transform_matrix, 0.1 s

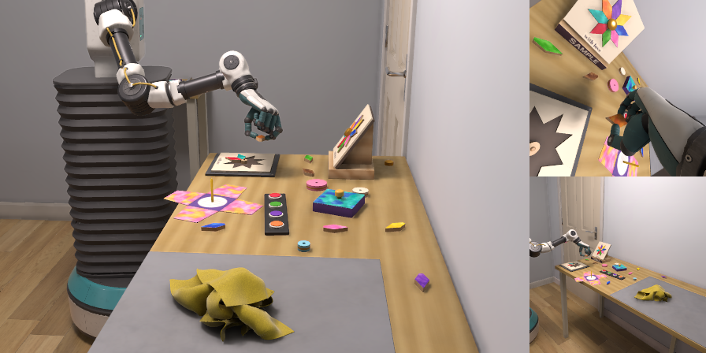R 481 -609 98, -16 -33 -93, 90 -44 0, 10, tips 18 29 107, 18 64 108, 7 44 66, -10 41 59, -22 41 54. Base. Camera 453 -2221 568, 2 94 -33, 100 -3 -1
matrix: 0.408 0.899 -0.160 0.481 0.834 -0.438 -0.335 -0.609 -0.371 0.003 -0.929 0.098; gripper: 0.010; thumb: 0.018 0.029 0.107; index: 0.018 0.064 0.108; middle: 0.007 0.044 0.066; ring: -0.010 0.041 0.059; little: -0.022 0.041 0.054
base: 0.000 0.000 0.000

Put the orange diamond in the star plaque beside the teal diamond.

matrix: 0.519 0.824 -0.227 0.469 0.756 -0.566 -0.329 -0.563 -0.400 -0.001 -0.917 0.081; gripper: 0.000; thumb: 0.018 0.034 0.105; index: 0.019 0.058 0.106; middle: 0.007 0.045 0.065; ring: -0.010 0.042 0.057; little: -0.022 0.042 0.052
